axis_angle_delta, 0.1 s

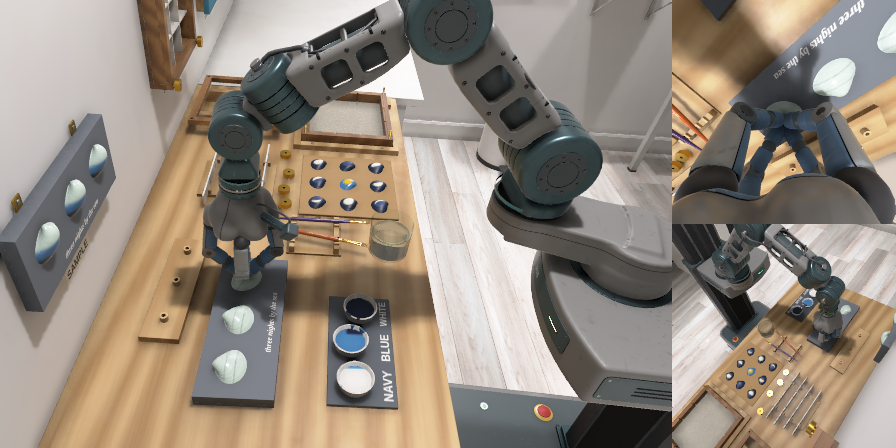R 647 12 48, 0 0 -100, 98 18 0, 5, tips 0 -13 154, 11 0 153, 0 11 153, -11 0 153. Base. Camera 501 620 670, 1 -77 -64, -99 -7 8

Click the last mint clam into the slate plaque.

position: -0.1 0.0 -0.3; rotation: 0.00 0.00 1.00 4.5; gripper: 2.0; thumb: 0.0 -0.7 0.3; index: 0.8 0.0 0.4; middle: 0.0 0.8 0.4; ring: -0.9 0.0 0.4
